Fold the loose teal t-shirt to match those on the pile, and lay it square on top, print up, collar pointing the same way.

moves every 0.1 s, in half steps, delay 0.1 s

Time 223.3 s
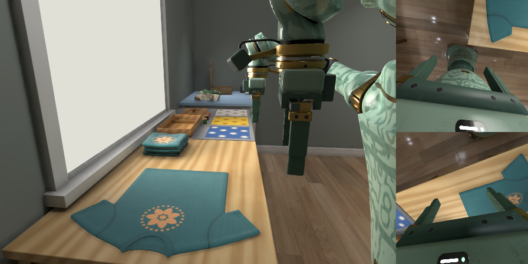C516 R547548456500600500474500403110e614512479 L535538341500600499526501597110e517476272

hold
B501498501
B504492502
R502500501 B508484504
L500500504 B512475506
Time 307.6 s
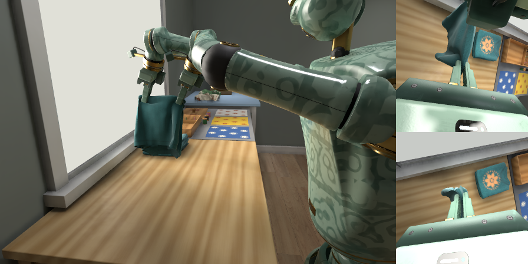C516 R452536479469589533521472594008e530498498 L482537472460585534521473594008e514504382

B506440504
B506437505
B507435506
B508433505
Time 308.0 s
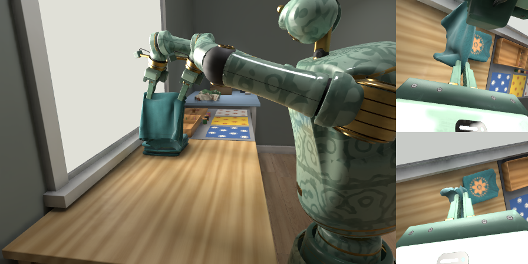C516 R452536503469589533519472594008e530498522 L482537497460585533520473594008e515504405

B507431505
B507431505
B507432506
B507434506
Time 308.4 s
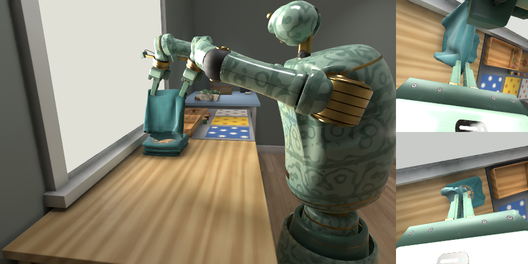C516 R451536530468589532518472594008e529498549 L482537524459585532518473594008e515504433

B507437505
B507440504
B506444504
B505449504
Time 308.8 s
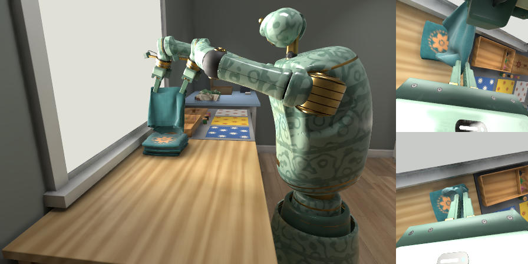C516 R450536554468589532516472595008e527498575 L480537548459585532517473595008e516504458

B504455504
B504461503
B504467502
R501498498 B503474502
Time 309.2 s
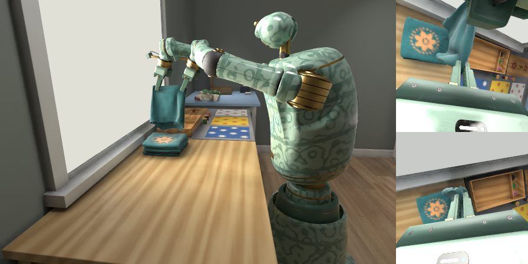C516 R449536570467589531516472595008e526498593 L480537565459585531516473595008e516504477

B502482502
B501490501
hold
hold
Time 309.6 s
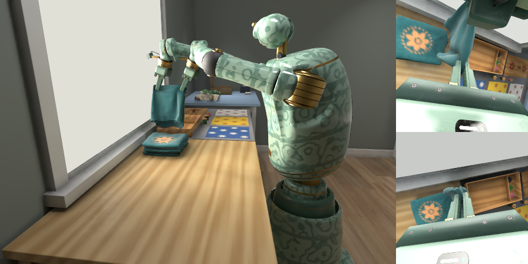C516 R448536576467589531515472595008e525498601 L479537571459585531515473595008e516504484

hold
hold
hold
hold
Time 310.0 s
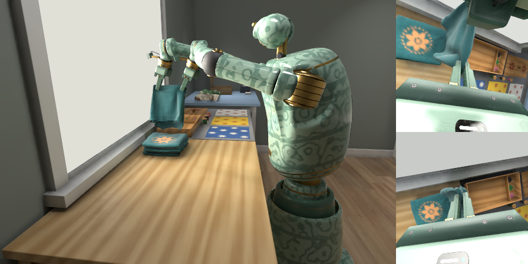C516 R448536576467589531515472595008e525498601 L479537571459585531515473595008e516504485

hold
hold
hold
hold
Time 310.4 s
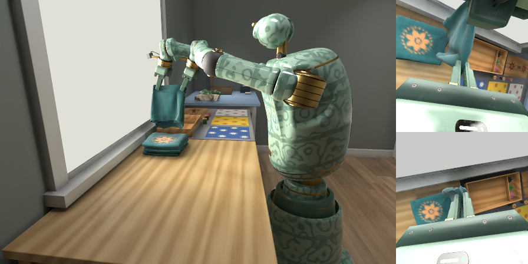C516 R448536576467589531515472595008e525498601 L479537571459585531515473595008e516504484

hold
hold
hold
hold
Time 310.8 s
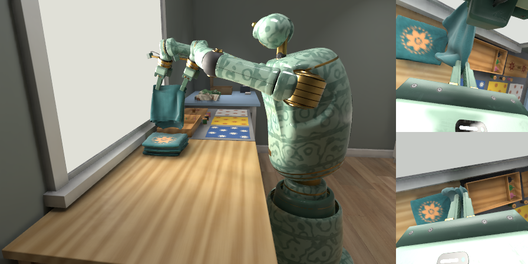C516 R448536576467589531515472595008e525498601 L479537571459585531515473595008e516504484

hold
hold
hold
hold
